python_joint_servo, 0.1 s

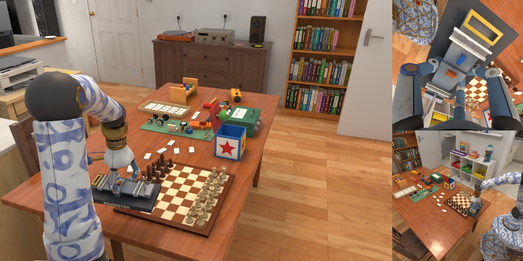R joints -10 10 -17 116 4 54 8, 438 -39 160, 2 1 -100, 95 -30 1, 35, tips 0 -39 147, 10 15 141, -11 15 142. Torso joints 432. Base. Camera -368 -174 760, 88 -11 -46, -13 -99 0
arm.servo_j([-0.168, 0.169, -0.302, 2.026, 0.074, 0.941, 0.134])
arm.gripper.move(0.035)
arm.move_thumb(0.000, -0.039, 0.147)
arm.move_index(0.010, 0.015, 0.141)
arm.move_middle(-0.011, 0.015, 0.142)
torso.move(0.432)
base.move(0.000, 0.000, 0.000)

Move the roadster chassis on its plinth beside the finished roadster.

arm.servo_j([-0.107, 0.118, -0.342, 2.080, 0.052, 0.946, 0.045])
arm.gripper.move(0.020)
arm.move_thumb(0.000, -0.009, 0.136)
arm.move_index(-0.003, -0.002, 0.131)
arm.move_middle(0.002, -0.001, 0.130)
